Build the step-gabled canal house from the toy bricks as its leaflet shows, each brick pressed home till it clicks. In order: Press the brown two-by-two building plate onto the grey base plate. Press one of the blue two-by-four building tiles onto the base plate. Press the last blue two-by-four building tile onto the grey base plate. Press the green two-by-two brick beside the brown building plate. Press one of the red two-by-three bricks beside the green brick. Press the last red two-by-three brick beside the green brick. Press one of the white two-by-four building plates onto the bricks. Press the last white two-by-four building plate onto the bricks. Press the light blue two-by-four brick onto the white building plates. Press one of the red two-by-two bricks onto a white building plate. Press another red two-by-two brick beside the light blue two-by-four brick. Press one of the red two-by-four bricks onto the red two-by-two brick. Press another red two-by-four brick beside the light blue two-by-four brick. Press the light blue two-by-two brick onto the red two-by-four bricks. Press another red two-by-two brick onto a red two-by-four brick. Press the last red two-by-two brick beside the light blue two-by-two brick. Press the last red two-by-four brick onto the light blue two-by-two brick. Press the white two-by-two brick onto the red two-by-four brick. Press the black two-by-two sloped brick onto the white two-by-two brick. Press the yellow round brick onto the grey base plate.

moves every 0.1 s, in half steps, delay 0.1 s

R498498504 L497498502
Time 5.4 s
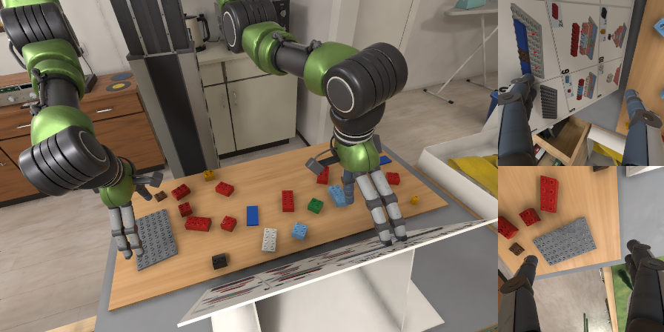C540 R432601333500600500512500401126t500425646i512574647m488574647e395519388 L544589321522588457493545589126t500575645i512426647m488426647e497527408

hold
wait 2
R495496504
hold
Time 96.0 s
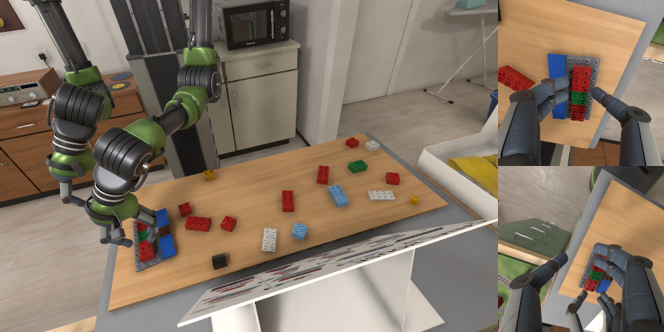C540 R395605356500600500571500570037t500472646i512526646m488527647e367574441 L424616333504600503408504461034t500525644i512474646m488474646e460564422

hold
Lt500501501
Lt500501501
Lt500507502i500493502m500493502
Lt500522504i500479504m500479504
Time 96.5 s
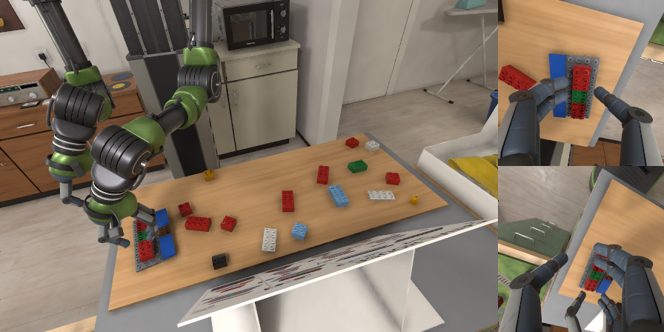C540 R395605356500600500571500570037t500472646i512526646m488527647e367574441 L424616333504600503408505461038t500528646i512473646m488473646e460564422

Lt500536502i500462502m500463502
Lt500536499i500461499m500462499
Lt500525497i500474497
Lt500515497i500486497m500485497
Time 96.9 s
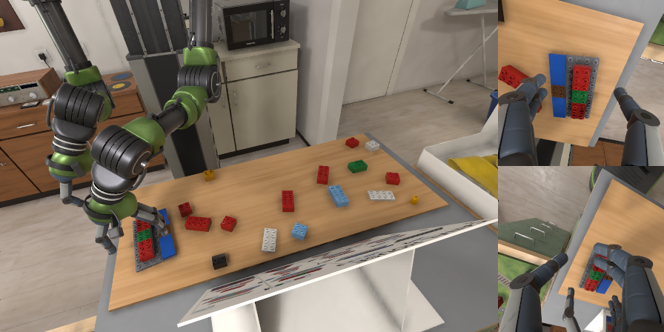C540 R395606356500600500571500570037t500472646i512526646m488527647e367574441 L424616333504600503408505461112t500564648i512435649m488436649e460564422

Li500494498
Lt500504499
L504500502500502500500t500497499i500503499m500503499
L522500503500506500500t500488500i500511500m500511500
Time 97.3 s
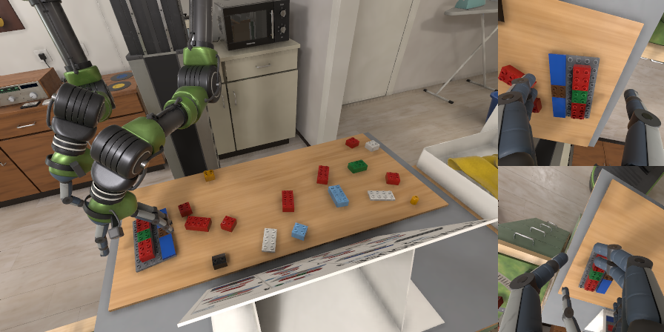C540 R395606356500600500571500570037t500472646i512526646m488527647e367574441 L424616333504600503408505461126t500575646i512427647m488427647e460564422

L548500504501512502500i500512500
L580500508500518503500t500489500i500511500m500510500
L606500508500522503500t500489499i500511499m500510499
L622502509500526503500t500489499i500511499m500510499
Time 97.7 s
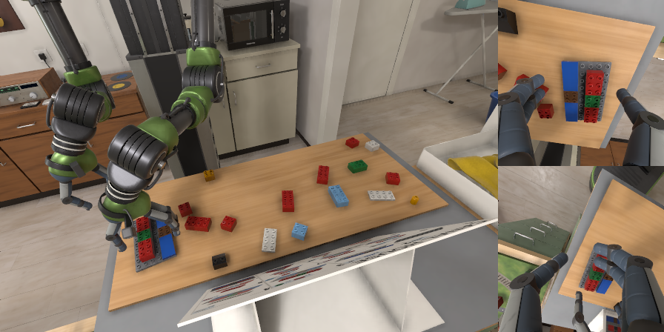C540 R395606356500600500571500570037t500472646i512526646m488527647e367574441 L436616333503600502404503471101t500559646i512442647m488441647e464565423

L630502508500526503500t500489500i500511500m500510500
L633504508500528503500t500488498i500513497m500512499
L634506510500528500500t500487493i500513492m500512495
L633506508500528500500t500487489i500513488m500512492
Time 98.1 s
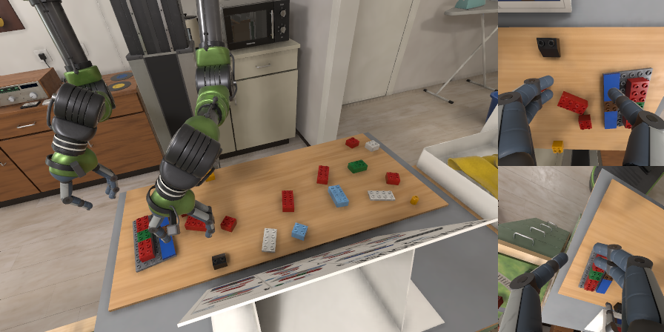C540 R395606356500600500571500570037t500472646i512526646m488527647e367574441 L459617335501600501401502487070t500544643i512458644m488456645e472565422

L633508508500526500500t500487486i500512487m500513485
L633510508500526503500t500489490i500510491m500512488
L632514509500526503500t500496494i500503495m500504493
L623518508498526501500t500497498i500502499m500503498
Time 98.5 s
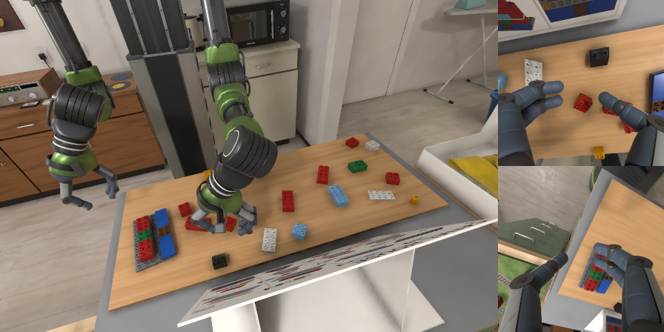C540 R395606356500600500571500570037t500472646i512526646m488527647e367574441 L483619336500600501400500503043t500531630i512471631m488470631e481563419

L609522509500522500500i500501500m500502499
L580524508500516500500
L554524505500512500500
L527518503
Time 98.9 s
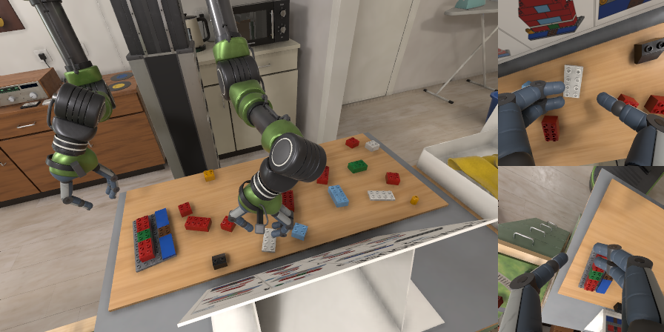C540 R395606356500600500571500570037t500472646i512526646m488527647e367574441 L499623337499600501401499514041t500530630i512472631m488472631e488559415

hold
L501500502
hold
hold
L498518501500506500500t500501500i500499500m500499500
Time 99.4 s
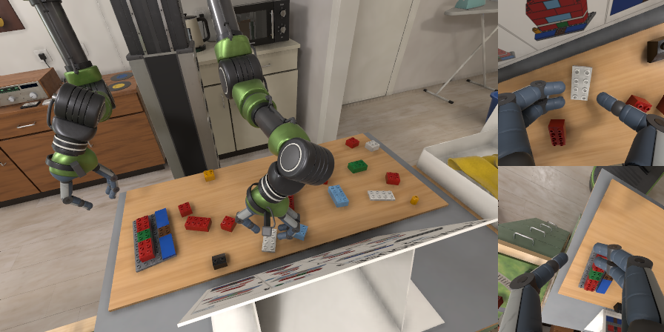C540 R395606356500600500571500570037t500472646i512526646m488527647e367574441 L500625337500600500401500516041t500530630i512472631m488472631e489558415

L498538501500512500500
L498548501500512500500
L498542501
L498526501
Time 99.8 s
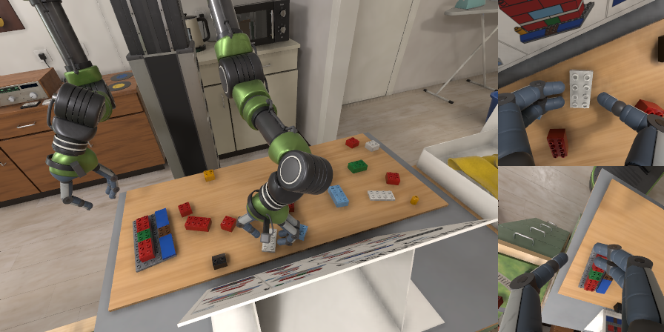C540 R395606356500600500571500570037t500472646i512526646m488527647e367574441 L500632336500600501402499521042t500530630i512471631m488471631e489556412

hold
hold
Lt500496500i500504500m500504500
Lt500495500i500505500m500505500
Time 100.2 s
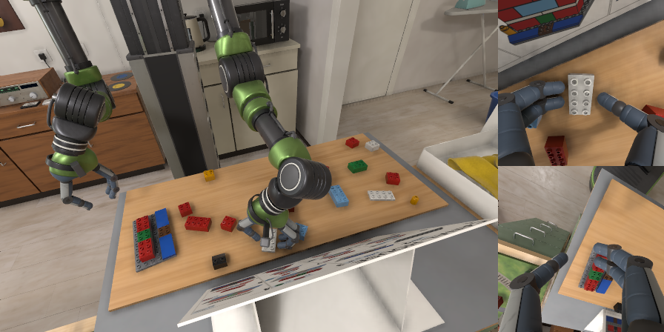C540 R395605356500600500571500570037t500472646i512526646m488527647e367574441 L500633336500600500402499522041t500530630i512471631m488471631e489556412

Lt500495500i500505500m500505500
Lt500495500i500505500m500505500
Lt500495500i500505500m500505500
Lt500495500i500505500m500505500
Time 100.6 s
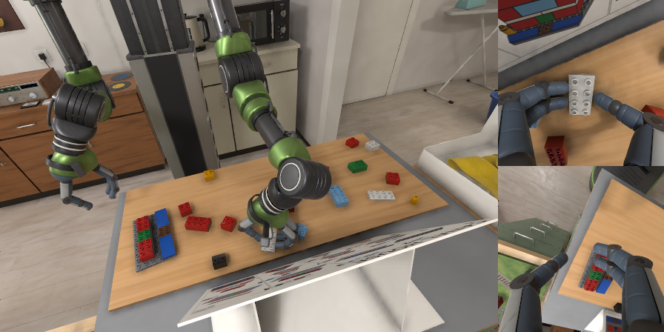C540 R395606356500600500571500570037t500472646i512526646m488527647e367574441 L500633336500600500402499522029t500524629i512478631m488478630e489556412

Lt500495500i500505500m500505500
Lt500499500i500501500m500501500
L498500501t500498498i500502499m500501499
Lt500497497i500503498m500502498
Lt500496498m500502499
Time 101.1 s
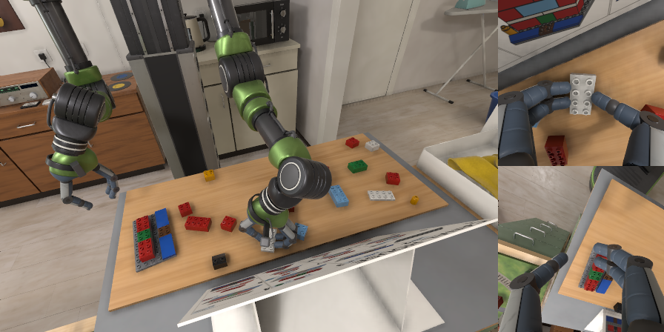C540 R395605356500600500571500570037t500472646i512526646m488527647e367574441 L500633336500600500402499522026t500522630i512479631m488479631e489556411

Lm500503499
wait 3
L498498501
L498496501
L498494501
L500494503
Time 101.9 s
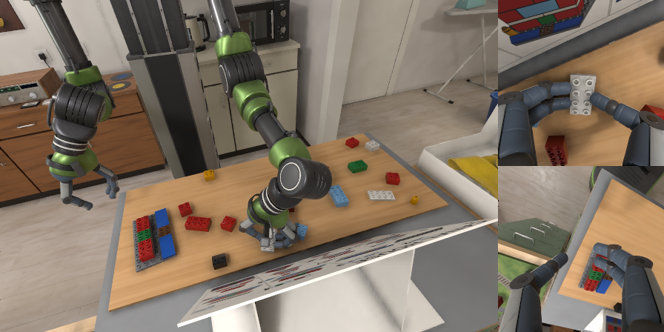C540 R395606356500600500571500570037t500472646i512526646m488527647e367574441 L500633336500600500402499522022t500520628i512480630m488481630e490556411

Lt500497499i500503499
Lm500503499
Lt500496499i500503499
Li500504499
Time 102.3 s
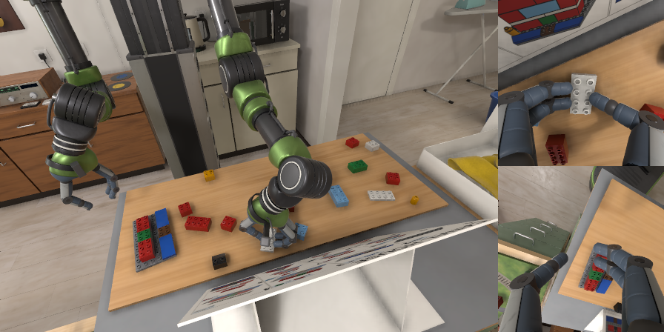C540 R395606356500600500571500570037t500472646i512526646m488527647e367574441 L500633336500600500402499522021t500519628i512481630m488481630e489556412

Lt500496498m500504499
L498496501
L498494501t500495498
L497490502
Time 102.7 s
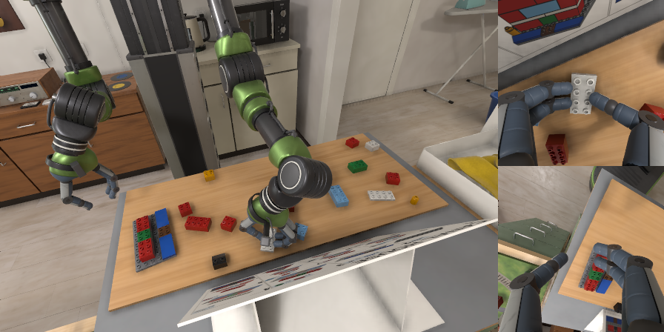C540 R395606356500600500571500570037t500472646i512526646m488527647e367574441 L500632336500600500402499522021t500519628i512481630m488481630e489556412

L490478503500498500500
L478466501500496500500
L454460502500490500500
L427460499500484500500
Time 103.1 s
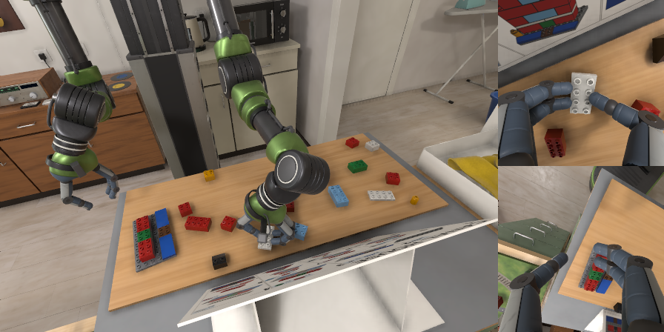C540 R395606356500600500571500570037t500472646i512526646m488527647e367574441 L498629336499600500402499520021t500519629i512481630m488481630e488557413

L401464501500478500500
L384468499498474501500
L377476499498472501500
L374480499500470503500
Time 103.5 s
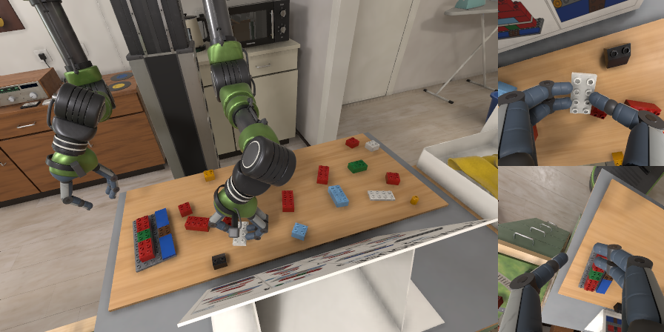C540 R395606356500600500571500570037t500472646i512526646m488527647e367574441 L479622336500600500400500505021t500519629i512481630m488481630e479563420

L374484499500470503500
L374486499500472503500
L373492500500472503500
L374492499497470502500
